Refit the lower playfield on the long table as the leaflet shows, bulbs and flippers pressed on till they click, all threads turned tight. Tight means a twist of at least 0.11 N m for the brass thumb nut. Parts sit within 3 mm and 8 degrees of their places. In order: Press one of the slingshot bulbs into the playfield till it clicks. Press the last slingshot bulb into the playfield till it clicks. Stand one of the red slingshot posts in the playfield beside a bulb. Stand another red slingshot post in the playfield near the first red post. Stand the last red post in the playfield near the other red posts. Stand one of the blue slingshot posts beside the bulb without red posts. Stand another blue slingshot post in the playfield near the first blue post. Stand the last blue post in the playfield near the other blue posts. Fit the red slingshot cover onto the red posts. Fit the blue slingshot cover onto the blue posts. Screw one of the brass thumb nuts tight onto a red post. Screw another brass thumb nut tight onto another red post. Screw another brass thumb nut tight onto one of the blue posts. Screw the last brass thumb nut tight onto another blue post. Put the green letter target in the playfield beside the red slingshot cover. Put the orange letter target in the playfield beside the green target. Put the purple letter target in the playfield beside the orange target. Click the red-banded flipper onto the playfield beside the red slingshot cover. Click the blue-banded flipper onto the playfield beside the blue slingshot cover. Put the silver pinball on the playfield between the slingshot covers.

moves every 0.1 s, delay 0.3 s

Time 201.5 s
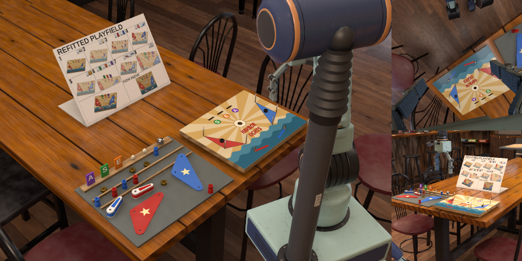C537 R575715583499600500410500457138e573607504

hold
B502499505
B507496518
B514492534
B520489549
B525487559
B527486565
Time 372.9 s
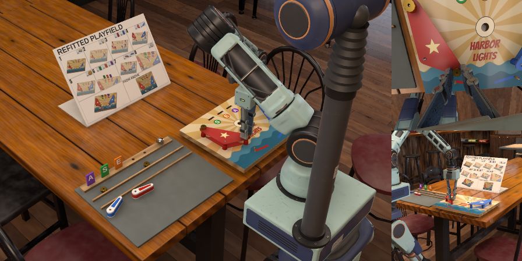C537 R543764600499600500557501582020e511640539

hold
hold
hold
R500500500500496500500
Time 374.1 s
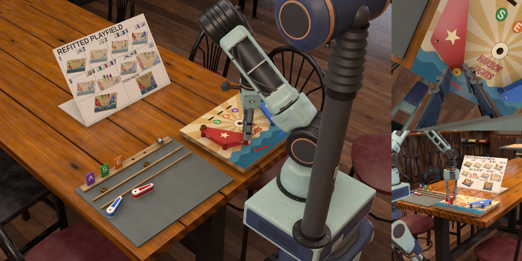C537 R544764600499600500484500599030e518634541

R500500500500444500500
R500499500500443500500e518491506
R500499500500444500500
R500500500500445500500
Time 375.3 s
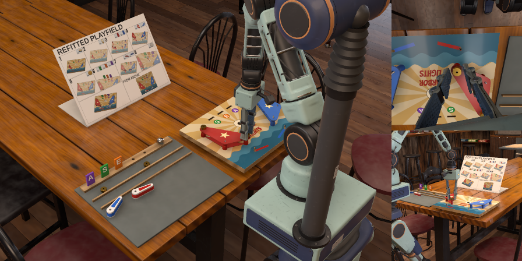C537 R544764600499600500460500408030e544622548

R500500500500445500500
R500500500500448500485
R500500500500468500500
R500500500500490500500
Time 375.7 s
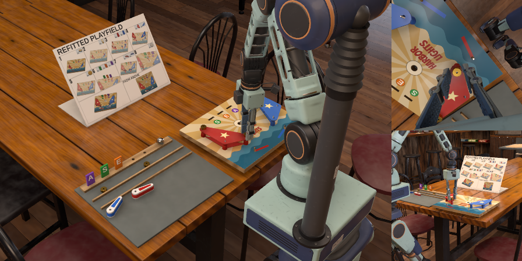C537 R544764600500600500543500410030e552621551

hold
hold
R499500500500500501493
R499500500500504501504
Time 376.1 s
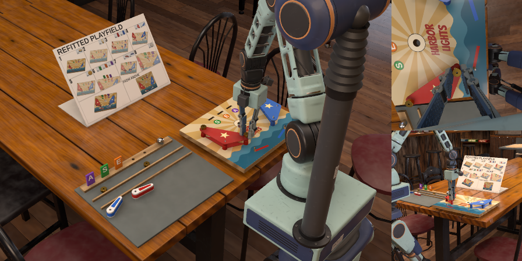C537 R544764600500600500581500442020e556621552

R499500499500524500500
R499500499500545500500e483501495
R499500499500554500500
R499500500500556500500
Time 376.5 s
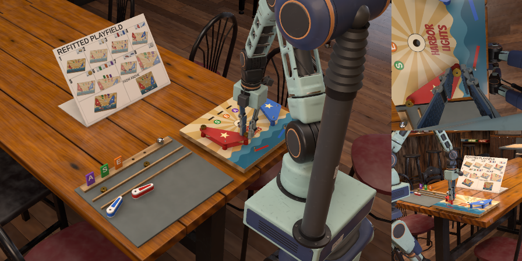C537 R544764600499600500580501440020e557621552

R499500500500557500500
R499500500500557500500
R499500500500557500500e478505494
R499500501500556500500
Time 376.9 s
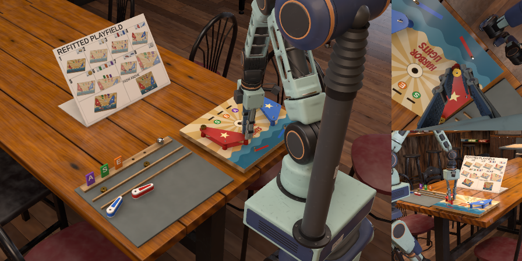C537 R544764600500600500517500402020e549621550

R499500501500556500500
R499500501500557500500
R499500501500557500500
R500500501500556500500e478509494
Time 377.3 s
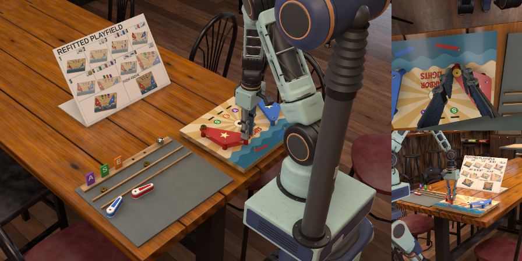C537 R544764599500600500437500423020e541623547

R500500502500556500500
R500499501500556499500
R501499501500556499500
R501499501501556499500
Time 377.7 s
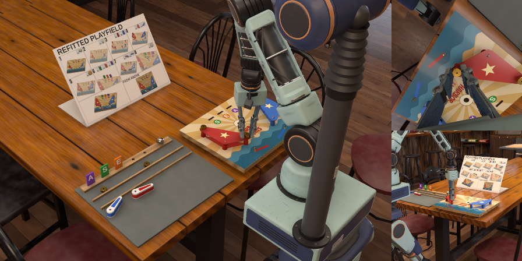C537 R543764599499600500400499498020e532626545

R501499501501556499500e477514493
R501499501500557499500
R500500500500557500500
R500500500500557500500
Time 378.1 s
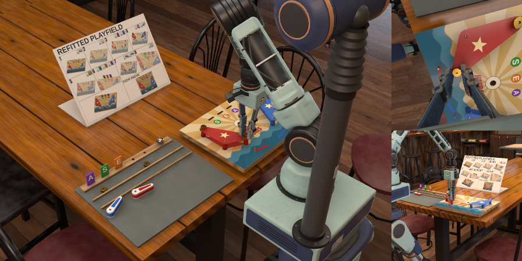C537 R543764599499600500432500574020e524630542

R500500500500556500500e481517494
R500500500500553499500
R500500500500533500500
R500500500500512500500
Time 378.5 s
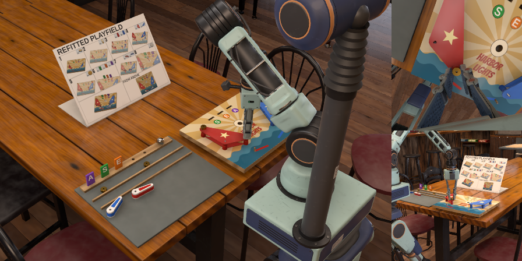C537 R543764600499600500512500599020e515637540

hold
hold
hold
hold
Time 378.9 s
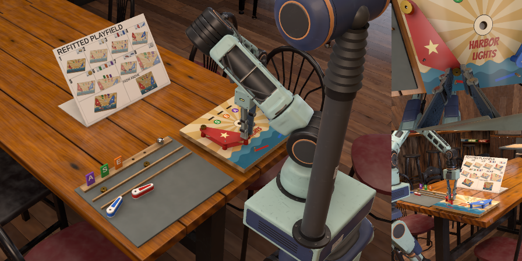C537 R543764600499600500559500581019e510641538

hold
R501500499
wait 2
R501500499500509500500
R501500499500517500500
R501500500500513500500
R500500500500505500504
